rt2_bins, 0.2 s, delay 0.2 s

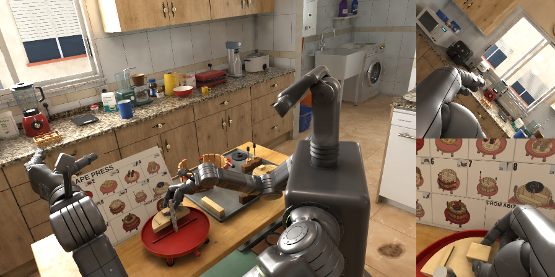R 552 -87 931, 33 55 -77, 86 -52 0, 10, tips 15 30 124, 15 63 125, 6 45 63, -10 42 56, -22 41 51. L 543 263 1353, 36 -93 2, -92 -36 -16, 96, tips 15 12 123, 21 -106 124, 4 -106 125, -13 -107 122, -28 -104 102. Base. Camera 13 671 1622, 37 -83 -41, -93 -36 -10

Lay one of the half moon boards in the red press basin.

0 125 129 122 129 126 126 255 128 128 128 128 128 128 128 128 128 128 128 128 128 128 128 128 128 128 128 128 128 0 128 128 128 128 128 128 128 128 128 128 128 128 128 128 128 128 128 128
